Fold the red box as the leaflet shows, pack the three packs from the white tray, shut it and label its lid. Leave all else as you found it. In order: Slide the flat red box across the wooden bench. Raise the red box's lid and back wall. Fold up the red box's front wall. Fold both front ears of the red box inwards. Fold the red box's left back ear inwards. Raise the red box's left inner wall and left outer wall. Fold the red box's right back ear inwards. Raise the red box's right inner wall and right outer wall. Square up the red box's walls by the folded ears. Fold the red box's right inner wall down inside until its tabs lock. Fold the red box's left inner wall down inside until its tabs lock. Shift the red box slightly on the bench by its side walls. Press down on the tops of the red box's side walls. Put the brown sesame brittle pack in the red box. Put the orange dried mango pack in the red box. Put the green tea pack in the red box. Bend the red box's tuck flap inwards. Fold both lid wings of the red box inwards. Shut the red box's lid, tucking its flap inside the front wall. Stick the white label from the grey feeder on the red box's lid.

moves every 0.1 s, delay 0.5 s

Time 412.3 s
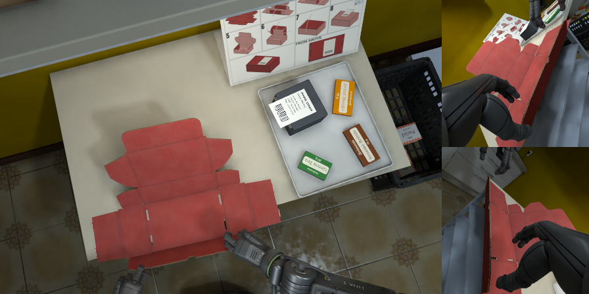C577 R519742239491595529411479540059t513503605i519575605m505575605r492534555l482533550e614691195 L451742216496596527465523409047t512490605i520431606m505430606r492466556l483467550e380685148

hold
hold
hold
hold
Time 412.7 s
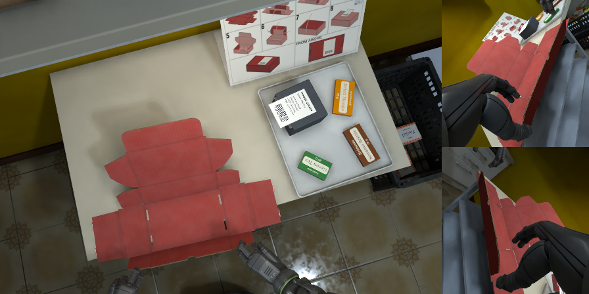C577 R524742235491593535416474548059t513503605i519575605m505575605r492534555l482533550e619694188 L449742215496597525464522409047t512490605i520431606m505430606r492466556l483467550e379685145

R499500499 L500499498
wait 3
R499502501499505501500t500501500i500499500m500499501 L499503502502497500500t500499500i500501500m500502500
R498504502499510503500t500506500i500494500m500493501 L498506506503495499500t500493500i500507500m500507500
R497507504498515505500t500511500i500488500m500488500 L496510510505492499500t500496500i500505500m500506500
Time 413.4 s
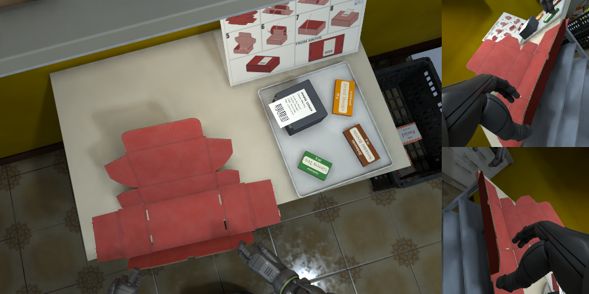C577 R524742235491593535416474548059t513503605i519575605m505575605r492534555l482533550e619694188 L449742215496597525464522409047t512490605i520431606m505430606r492466556l483467550e379685145

R497509505498517506500t500511500i500488500m500488500 L495513513506490499500t501489499i500505500m500505499r500500499l500500499
R497511506498519506500t500511500i500489500 L495516514506489499500t500499500r500500499l499500500
R497513507498519506500t500508500i500495500m501495500 L495519514506490499500t500496500i500505500m500505500r500501500
R496516509499518506500t500503500i500497500m501496500e485510517 L496521513504491499500t500495499i500504499m500504499r500501500e505512517
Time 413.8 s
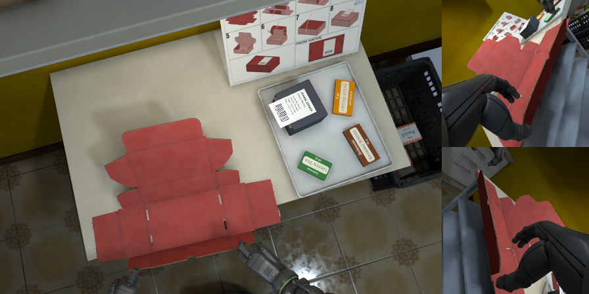C577 R524742235491594534419474552056t513505605i519573605m505573606r492534555l482533550e619694189 L449743216495596526466523409044t512489605i520432606m505432606r492466556l483467550e379686146

R496520511499517505500t500499500m500499500e485512517 L497521512503493498500t502479494i499511497m500510497r500500498l501499498
R496523511499513504500t500506499i500495499m500496499l501500499 L498519510502494498500t501500500i500501500m500501500r500499500l501500500
R497523511499510503500t500502500i500499500m500499500l501500500 L499516507t501491498i500506499m500505499r500499499l501500499
R498517507t500506499i500498499m500497499 L499511504501497499500t499510503i501496502m500497502r500500501l500500501
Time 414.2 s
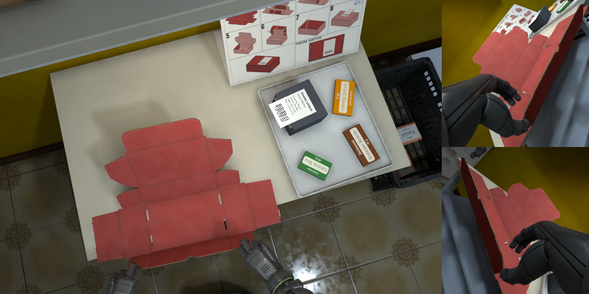C577 R523746237492594533432470567031t513517605i519560605m505562606r492534555l482533550e616698193 L447748221493595531477529407033t513483604i520438606m505438605r492466555l482467550e381690150

Rt500499500i500502500m500501500 Lr500500501
L500501500500499500500
Li500499500
Lt500501500
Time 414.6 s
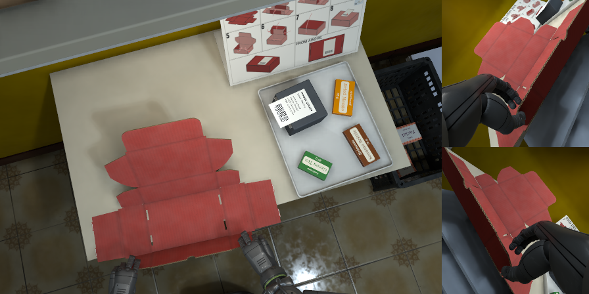C577 R522753241493594533446468578024t513521604i519557605m505558605r492534555l482533550e611702198 L446754224493594533484532407018t514474603i519444605m505443604r492466555l482467549e382694154

hold
Rt500504500i500496500m500496500 Lt500494500i500506500m500505500
Lt500495500
Rt500504500m500496500 Lt500495500i500506500m500505500
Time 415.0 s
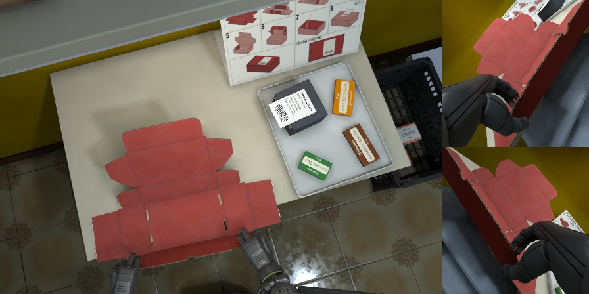C577 R521755242493594533448468579025t513521604i519558605m505559605r492534555l482533550e610703198 L446755225493594533486532406026t513480605i520441606m505442605r492466555l482467550e383695155

Rt500504500i500496500m500496500 Lt500495500i500506500m500505500
Rm500496500 Li500506500m500505500
Rt500503500i500496500m500495500 Lt500496500i500506500m500505500
Rt500504500i500496500m500495500 Lt500495500i500507500m500505500
Ri500496500m500495500 Lt500495500i500506500m500505500
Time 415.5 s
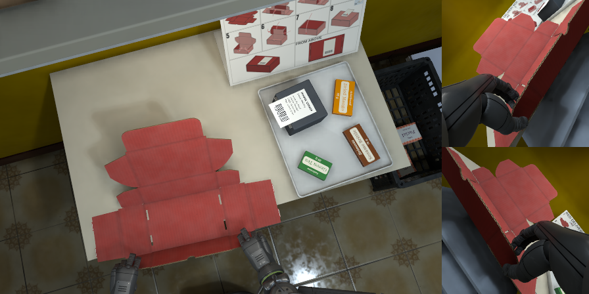C577 R521756242493594533448468579019t513524604i519555605m505555605r492534555l482533550e610703198 L446755225493594533486532406017t513476605i520447606m505446605r492466555l482467550e383695155

Rt499504500i500496500m500495500 Lt500499500i500502499m500505500
Rt500504500i500496500m500495500 Lt500494498i499506498m500502499
Rt500504500i500496500m500495500 Lt501484494i497510496m499505497r500500498l500500499
Rt500501500i500499500m500499500 L500500499t502475489i496515494m499508494l501500498
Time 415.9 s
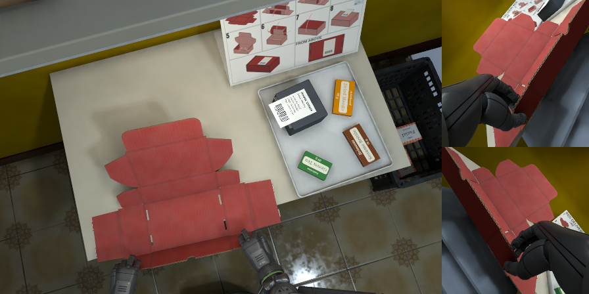C577 R521755242493594533448468579012t513527604i519552605m505551605r492534555l482533550e610703198 L446755225493594533486532406008t513472605i520452606m505451605r492466555l482467550e383695155

Rt501510496i499496498m499497498r500500499l500500499 Lt503474487i495517493m499509494r500500497
Rt502520491i498492496m499493495r500500497l500500498 Ll501500498
Rt503526487i498488494m499490493 Lm500507496r500500498l500500498
Rt503523489l501500498 Lt502476488i495517492r500500498l500500498
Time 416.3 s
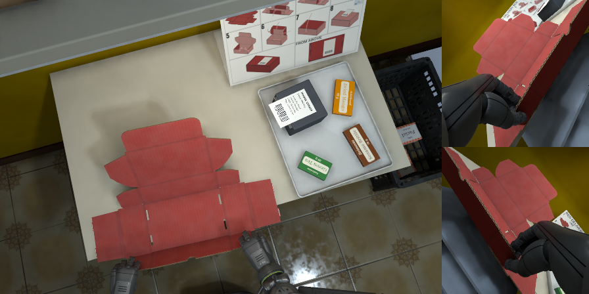C577 R521755242493594533448468579003t513530605i520547605m505544605r492534555l482533550e610703198 L446755225493594533486532406002t513470605i521454606m505456605r492466555l482467550e383695155

R500498501500497499500t502523489i498488495m499489494r500500498l501500498 L500499501500503501500i495518492r500500498l500500498
R499497504501492498500m500490495r500500498 L500498504499508503500
R498496506501487496500r500500498l500500498 L500496507499514505500i495517492r500500498l500499498
R496495508502482494500r500500498l500500498 L500495509498519507500
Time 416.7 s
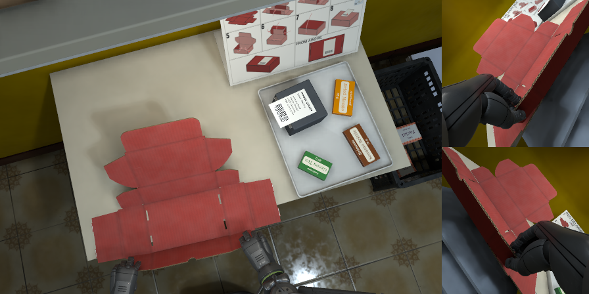C577 R521756242493594533448468579000t513533604i519546605m505543604r492534554l482533549e610703198 L446755225493594533486532406000t514467604i520455606m503459603r492466553l483467547e383695155

R495494509502480493500 L500495510498520507500
R494494509502481493500t502524488r500500498l500501498 L501495510499519507500t501475488m499506497r500499498l500499499
R494494508501483494500 L502495509499517506500e503482505
R494495506501484495500 L502495508499516505500
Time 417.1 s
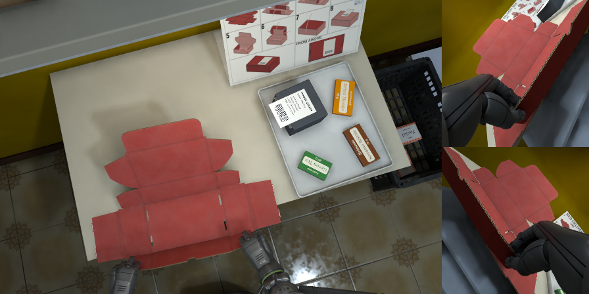C577 R521755243492594533444468576000t513533604i521545605m504542604r492534551l483533547e611702198 L446755226493594534481532407000t514468604i522456606m505459603r492466550l482467545e382693154

R494495505501485495500r499501499l500501499 L503496507499515505500
R493495504501486495500 L504496507499514505500e504491506
R492495504501486495500e491485509 L505496507499513505500m500507496r499499499l500500499e505491508
R491495504501487496500e491483511 L506496507499513505500e506491509
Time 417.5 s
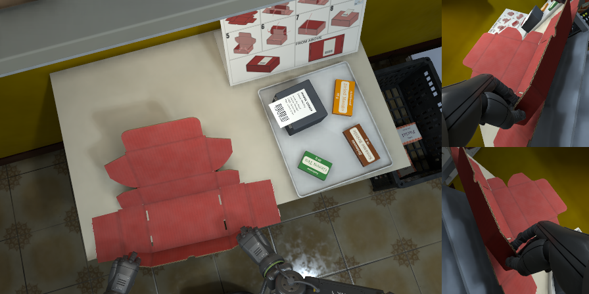C577 R520754246493594534427472562000t513533604i521545605m502541604r492533549l482533544e611698199 L446753229492594533459528413000t513468604i520456606m505459603r492466548l482465544e382689154

R490495504501485495500t501523488i496488494m502491494r500501499 L508496508499515505500e508488512
R486496504501482494500 L511495509499519507500e511485516
R483496503502478492500 L514495509498522508500t504475488i496514493r500499500e516480521
R481496502502477492500t503523489i500490496r500501499l500501500e474470518 L516496509498524508500e521472524
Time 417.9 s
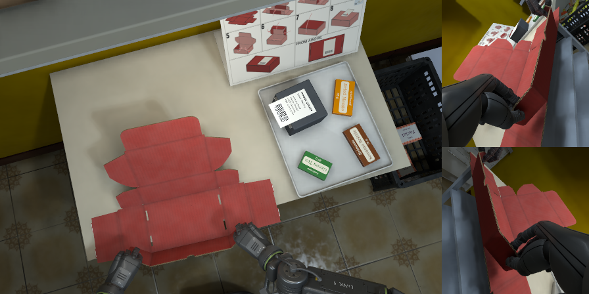C577 R518752248493594533416476549000t513533604i521545605m502541604r491534548l482534543e609694201 L447752232493594533444524421000t512468604i520456606m504458603r492465548l482465543e384685156

R482496501502477492500e475476515 L517497507498523507500i496512494m499510494e526466526
R484496499502480493500e479486513 L516497505499521507500e532461526
R486497498502482494500e483494511 L515498503499519506500t506475488i496509496m499512493e539458527
R487499495501482494500e487503509 L515499503500517506500e518489517
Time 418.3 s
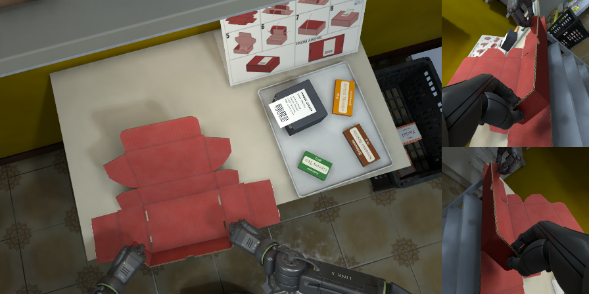C577 R514751249493594533407481532000t511533603i517544604m504543604r491535547l482535543e604687205 L449751235492594533429518432000t511467604i520458605m505457604r491465547l482465543e387680161

R487500493501482494500e488507509 L514500502500516507500t509474488i496507497e498521507
R486501492501481494500 L514501499499517507500e488539503
R485502490502480493500i498494497m500487493 L513502496498520507500t509474487i496505497m496514492e492534504
R486503488502478492500 L515502493498522507500e499527508
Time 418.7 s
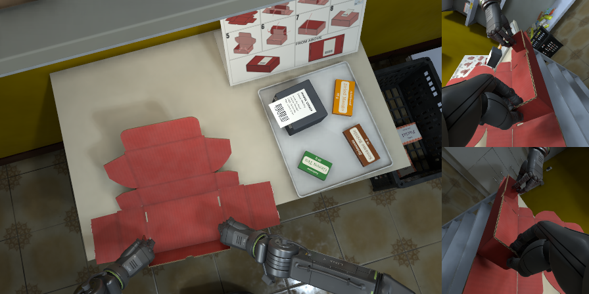C577 R509751250493594533401489510000t511533604i520542604m504544605r492536547l482535543e598681208 L454751237493594533414511450000t509468604i522461604m502456604r491464547l482465542e393672167

R487504486502477492500 L517503492498523507500e504519510
R490505486501478492500 L516504491499523507500t511474488i498505498m497515491
R492505486501478493500t506525488i499497498m498486492 L514505491499522507500
R494505487501480493500 L511505491499521507500
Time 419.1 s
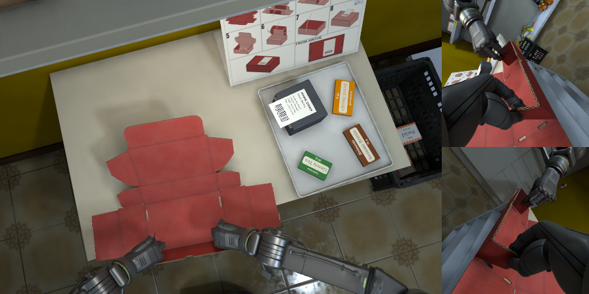C577 R504751248493594533401497487000t510533604i520541604m504545605r492536547l482535543e593682212 L459751238492594533405502470000t509468604i521463604m508455604r491464547l482465542e395675171

R495503490501485495500 L508504493499515505500
R498502495t509525488i500499500m498484491 Lt513473486i500503498
R500499501500500500500 L500500500500500500500
R502497506500506502500 L496498503501493498500
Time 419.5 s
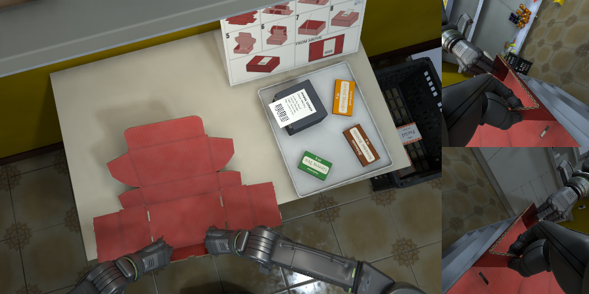C577 R500752244493594533407506463000t509532604i519539602m506546606r492536547l482535543e589685214 L464752236493594533400494495000t509468604i518462604m506455605r491464547l482465542e396681174

R504496509500509503500m499483490 L494496506501489497500i499502500m498516490
R505495511499511504500 L492496506501487496500
R507495512499511504500t510526487i499500499m499483489 L491496506500487496500e496495495
R509496512498511504500 L489496505500486496500t513473487i499504498m498517489e496493494
